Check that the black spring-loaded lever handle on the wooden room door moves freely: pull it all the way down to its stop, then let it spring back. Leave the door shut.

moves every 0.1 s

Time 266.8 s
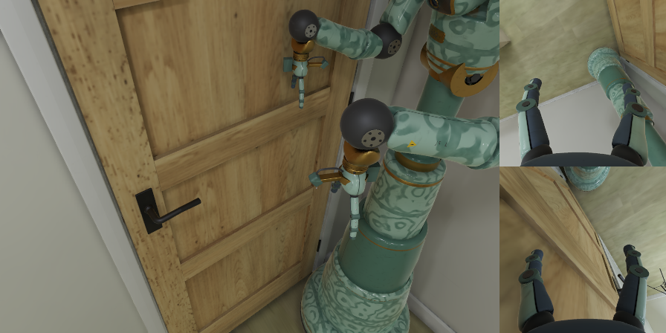C542 R529615441500600500512500401083t500451596i500549597e584590465 L538610341500600500488500599083t500550596i500451597e601575348

R501499501 L501499501t500499500i500501500
R503499499 L499497503501500501500t500490500i500512500
R505499496 L495493506502499502500t500488500i500512500
R507500494 L487485511505497505500t500489500i500511500
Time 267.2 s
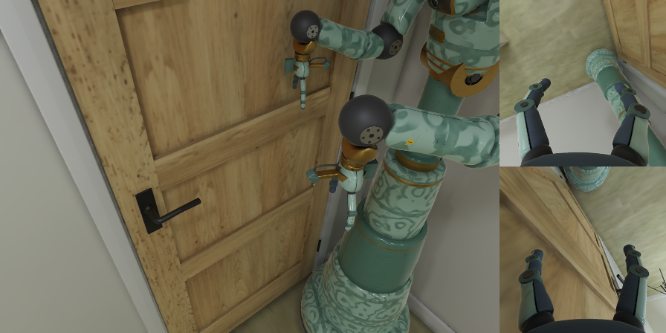C542 R530614440500600500512500401083t500450596i500549597e585590464 L537609342499600502488498599070t500541597i500460597e600575349

R508500493 L478477517508495508500t500492500i500510500
R506499495 L472472522511494509500t500494500i500511500
R504499498 L469470523512494510500t500495500i500511500
L468469524512494511500t500495500i500511500
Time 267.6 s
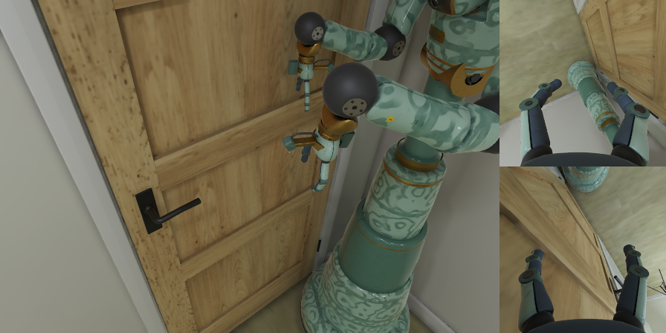C542 R532614437500600500512500401083t500450596i500549597e586590463 L524598350485597516481481596049t500532597i500472597e591575353

L469469524511493511500t500494500i500512500
L469469523511493511500t500493500i500512500
L469469523512494511500t500492500i500512500
L469469523512494511500t500489499i500506499
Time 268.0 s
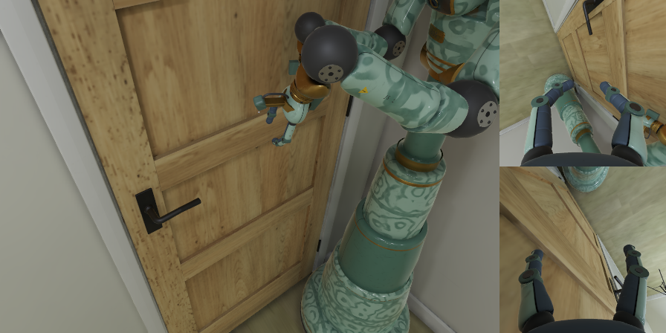C542 R532614437500600500512500401083t500450596i500549597e587590463 L507582361464588532476458588025t500523597i500487597e580572359

L469469524512494511500t500488499i500505499
L469470524512494510500t500493500i500504499
L469470524512493510500t500490496i500519491
L469470524511493511500t500496500i500501500
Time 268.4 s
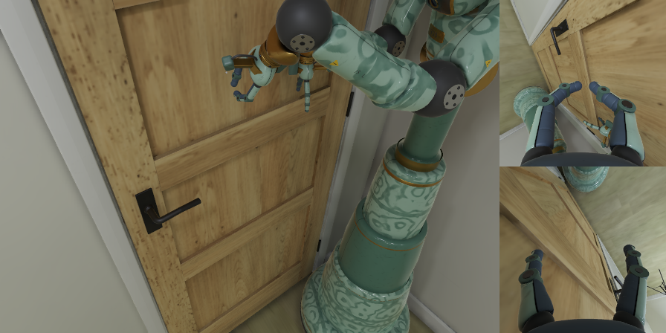C542 R532614437500600500512500401083t500450596i500549597e587590463 L492569372448574543476439576001t500510595i500498593e571568366

L470469524511494511500t500488495i500515492
L470469524512494511500t500479488i500523481
L469470524512493511500t500502502i500492503
L469471523511493510500
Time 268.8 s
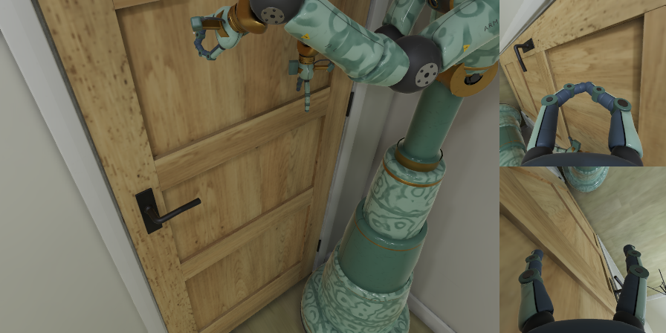C542 R532614437500600500512500401083t500450596i500549597e587590463 L478556382432556548481423561000t500507595i500498594e563562374

L471471522511494510500t500504502
L478477518509496509500
L487485512506497505500t500501500i500498501
L495492507503498502500
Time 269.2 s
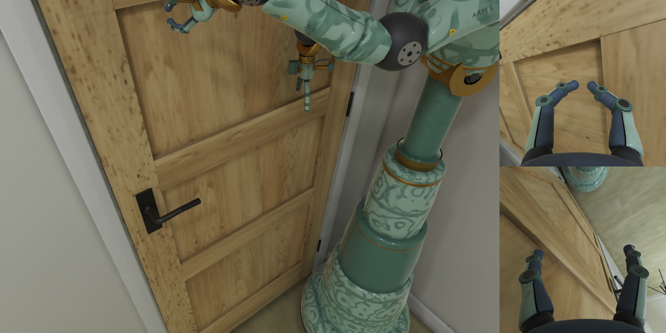C542 R532614437500600500512500401083t500450596i500549597e587590463 L468547388424542550486415551009t500510596i500491597e558555380

hold
L502499501
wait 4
R502499501 L503499501
L504498501500500501500
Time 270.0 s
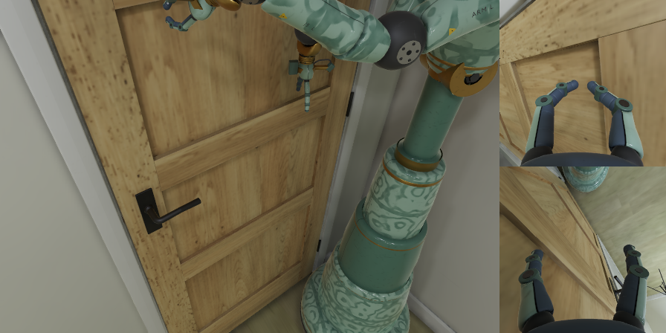C542 R532614437500600500512500401083t500450596i500549597e587590463 L468547388424542550486415550009t500510596i500490597e557555380

R502499501
hold
hold
hold
R501500501 L502501502
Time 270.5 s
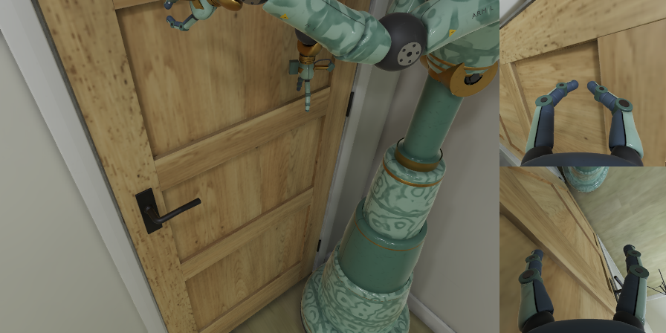C542 R532614437500600500512500401083t500450596i500549597e587590463 L468547388424541550486415550009t500510596i500490597e558555380

R502503501e497504502 L502504502e499501499
R502507501e496508504 L502506501e498505500
R501510501e495511504 L502509501e498508501
R501513501e496513503 L502512501e498511501
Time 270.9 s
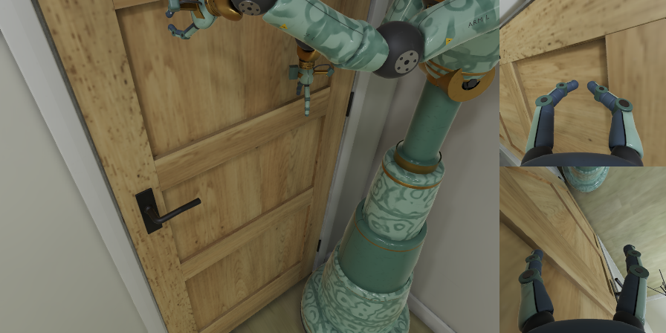C542 R532618437500600500512500401083t500450596i500549597e586593465 L468550388424541550486415550009t500510596i500490597e558559380

R501516501e496516503 L502516501e498514501
R501519501e496518503 L502519501e498516502
R501521501e497519504 L502521501e499518502
R502524501e497519504 L502524501e499519502
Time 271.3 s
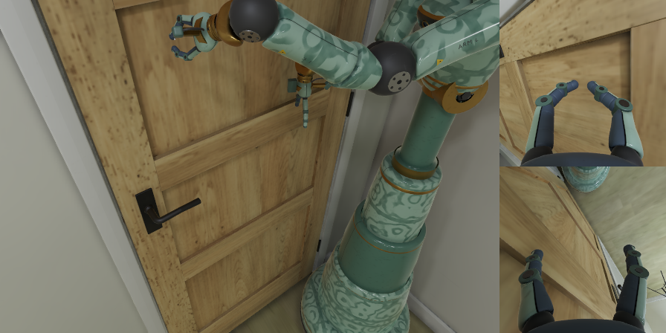C542 R532628437500600500512500401083t500450596i500549597e586601466 L468560388424542550486415550009t500510596i500490597e558567381

R502521501e497519503 L502521501e499518501
R501519501e497519502 L502518501e498517500
R501519500e496519501 L502518501e498517500
R501519500e497519501 L502518501e498517501
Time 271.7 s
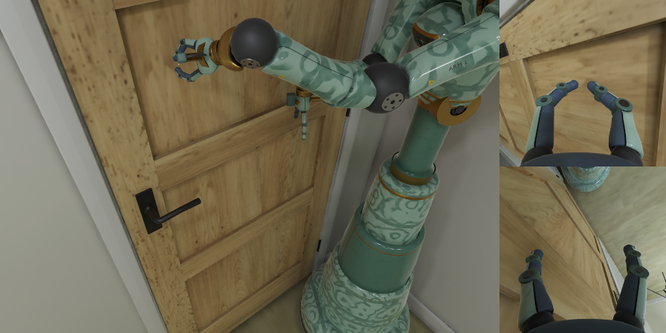C542 R532636437500600500512500401083t500450596i500549597e585610467 L468568389424541550486415550009t500510596i500490597e558576382

R501518501e497519502 L502518501e498517501
R501519501e497519502 L502519501e498517500
R501520501e497519502 L502520501e499518500
R501519501e497519501 L502519501e498517501
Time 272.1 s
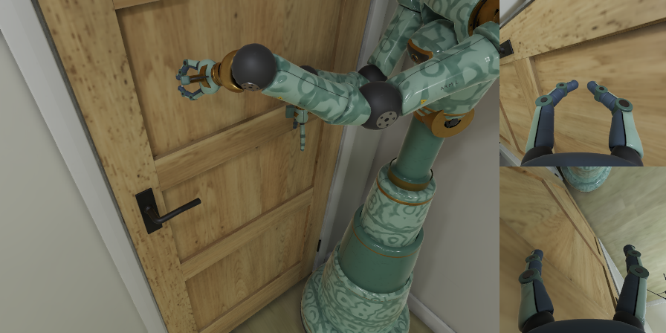C542 R532646437501600500512500401083t500450596i500549597e585619468 L468579388424542550486415550009t500510596i500490597e557585382

R502517501e497519501 L502517501e498517501
R502519500e497519501 L502518501e498517500
R501519500e497519501 L502519501e498517500
R501518501e497519501 L502519501e498517500
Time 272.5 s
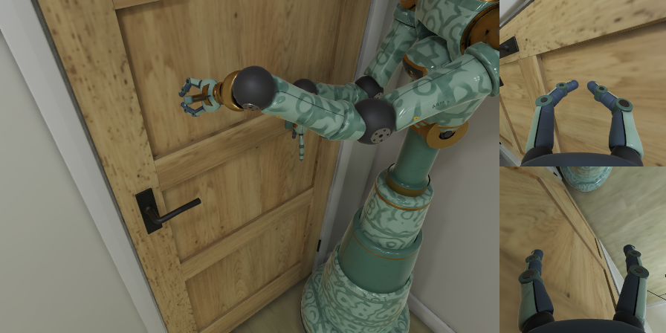C542 R532655437500600500512500401083t500450596i500549597e584628469 L468587389424542550486415550009t500510596i500490597e557594382

R501518501e497519501 L502518501e498517500
R501519501e497519501 L502518501e498517500
R501519501e497519502 L502518501e498517501
R501519500e497519502 L502518500e498517501
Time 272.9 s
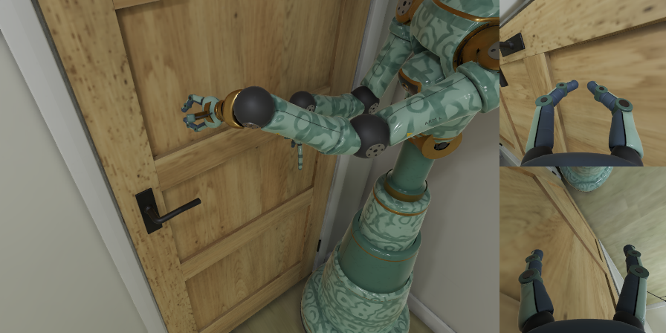C542 R532664437500600500512500401083t500450596i500549597e584637470 L468596389424541550486415550009t500510596i500490597e557603383

R501519500e497519501 L501518500e498517500
R502518501e497519501 L501518501e498518500
R502520501e498520501 L502520501e499519500
R501520500e497519501 L502520501e499519500
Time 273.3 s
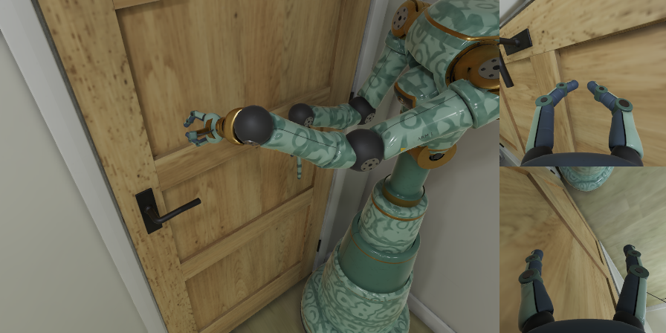C542 R532673437500600500512500401083t500450596i500549597e583646471 L468605389424541550486415550009t500510596i500490597e557612383

R501519500e497519501 L502519501e498518500
R501518501e497519501 L502518501e498518501
R501519501e497519501 L502519500e498518501
R501519501e497519501 L501519500e498518500
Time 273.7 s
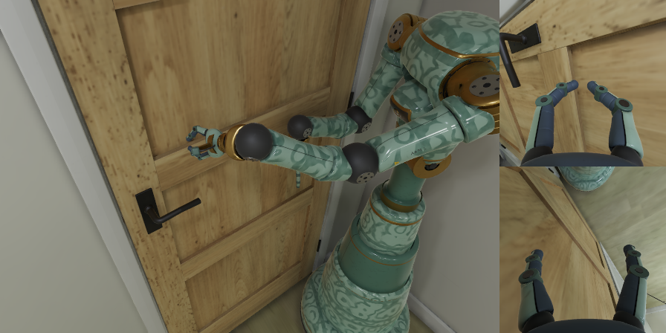C542 R532681437501600500512500401083t500450596i500549597e583654471 L468614388424542550486415550009t500510596i500490597e557621383

R501518501e497519501 L501518501e498518500
R501518500e497519501 L502518501e498518500
R501519500e497519501 L502519501e498519500
R501520500e497519502 L502519500e498519500
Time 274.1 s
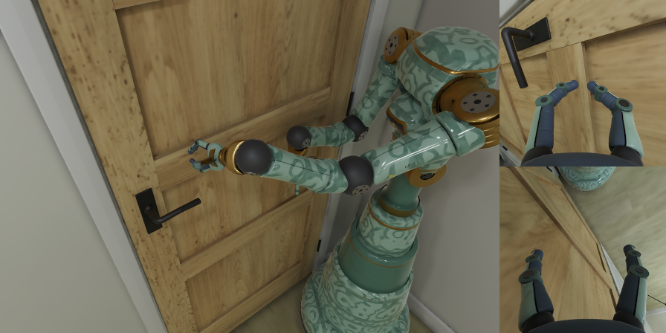C542 R532689437500600500512500401083t500450596i500549597e582663472 L468622389424541550486415550009t500510596i500490597e556630384

R501519500e497519502 L502519500e498518500
R501518501e497519501 L502518501e498518501
R501517501e497519501 L502517501e497518501
R501518501e496519502 L501517501e497518500
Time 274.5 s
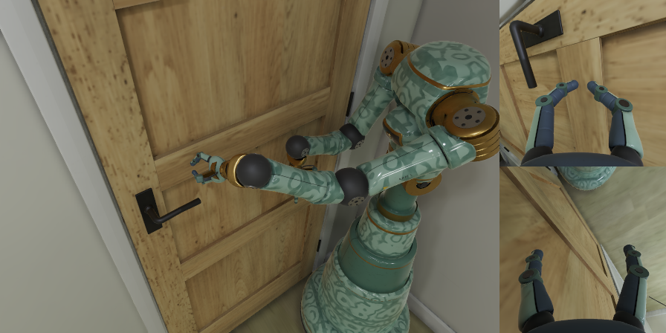C542 R532698437500600500512500401083t500450596i500549597e581672473 L468631388424542550486415550009t500510596i500490597e556640384

R501520500e497520502 L501519501e498519500
R501519500e497520502 L502519501e498520500
R501518500e496520502 L502519501e498519501
R501519501e496519502 L501518500e497519501
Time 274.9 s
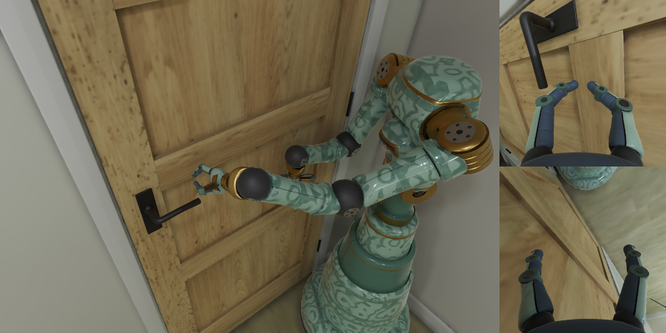C542 R532706437500600500512500401083t500450596i500549597e580681474 L468639389424542550486415550009t500510596i500490597e555649384

R501517501e496519502 L501516500e497518501
R501514500e495519502 L502514501e497517500
R501511500e495516502 L502511501e497514500
R501508501e496510502 L502507500e497509501
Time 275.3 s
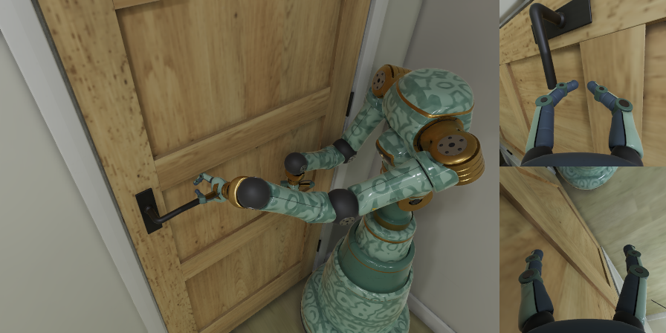C542 R532713437500600500512500401083t500450596i500549597e579689475 L468646389424541550486415550009t500510596i500490597e554657385

R501505501e496504503 L502504500e498504501
Re497501502
R501500500
hold
hold
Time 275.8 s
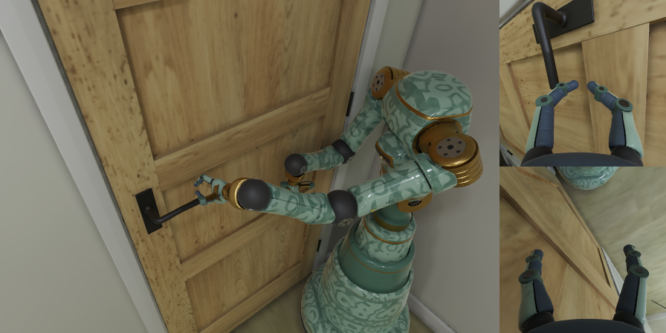C542 R532714437500600500512500401083t500450596i500549597e578690476 L468647388424541550487415550009t500510596i500490597e554659385

L500503503
L497508505
L494514508
L493520510
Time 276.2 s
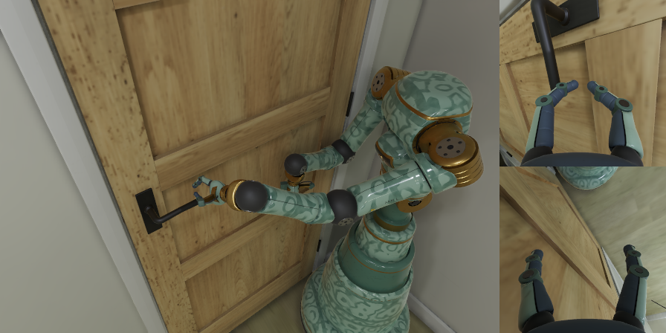C542 R532714437500600500512500401083t500450596i500549597e578690476 L467650390424541550486415550009t500510596i500490597e554659386

L494522509
L497522506499500500500
L500521504496501505500
L502520502492502510500
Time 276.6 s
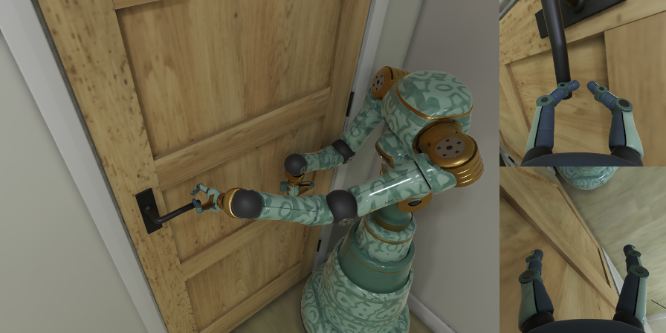C542 R532714437500600500512500401083t500450596i500549597e578690476 L464659393424541549488415552008t500510596i500491597e556662388

L502520501490502513500
L501521500489503514500
L499521500489503513500i500497501
L497520498489502513500
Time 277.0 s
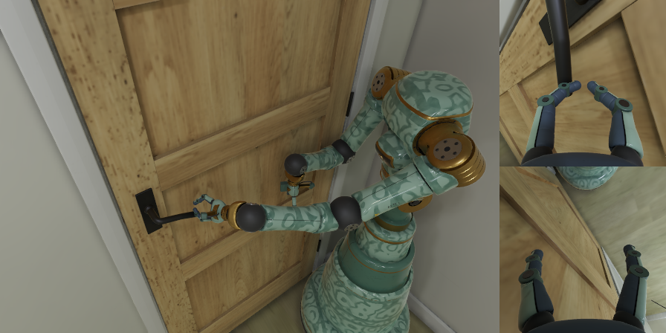C542 R532714437500600500512500401083t500450596i500549597e578690476 L464669393418533546508425566006t500510596i500493596e560668388

L496519497489502513500i500496501
L496517497490502512500i500495501
L496513497492502510500i500494502
L497510497494502508500
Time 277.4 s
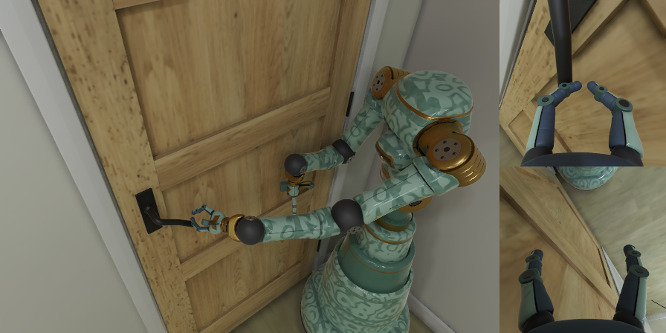C542 R532714437500600500512500401083t500450596i500549597e578690476 L462676391414524545522438576004t500510596i500496595e561669387

L498506499496501505500i500491503
L498504500498500502500i500487505
L499502501499500500500i500483506
Li500480507
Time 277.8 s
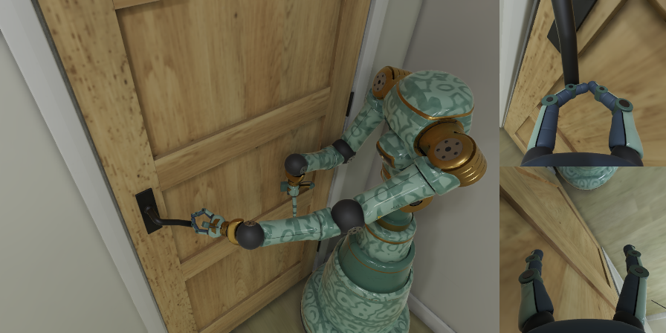C542 R532714437500600500512500401083t500450596i500549597e578690476 L462678391413522544525443578000t500510596i500501592e560669386

Lt500499500i500477508
Li500475508
Li500473508
L499500502501500499500i500471507
L500498503503500497500i500469507
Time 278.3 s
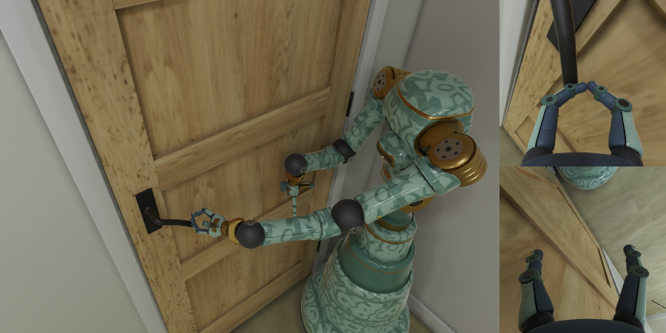C542 R532714437500600500512500401083t500450596i500549597e578690476 L462678391413522544525443578000t500510596i500500593e560669386

L501493505506499493500i500467506
L502488507508499490500i500467505
L503483508510499489500i500470503
L503479507512498488500
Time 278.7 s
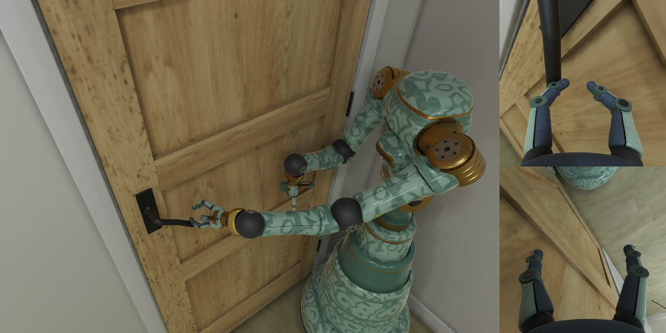C542 R532714437501600500512500401083t500450596i500549597e578690476 L463672394416529546514430570022t500510596i500477599e560669388

L503477505512497487500i500485500
L503477504511497486500i500494500
L502477503511498486500i500499500
L501477501510498487500i500504500
